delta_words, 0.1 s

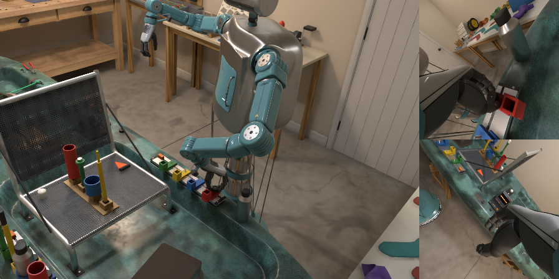R -248 758 1919, 17 95 26, -53 31 -79, 44, tips 15 17 125, 23 76 125, 7 76 126. L 90 1033 1203, 1 100 1, -97 1 -23, 24, tips 15 -26 125, 24 -64 125, 7 -65 126. Base. Camera 1066, 4 55 83, 100 -6 0

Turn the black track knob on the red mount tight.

R right 0 close 1t500500500i500500500m500500500 L right 1 down 1 away 1 ccw 23 open 3t499500500i500497500m500497500 B500500500
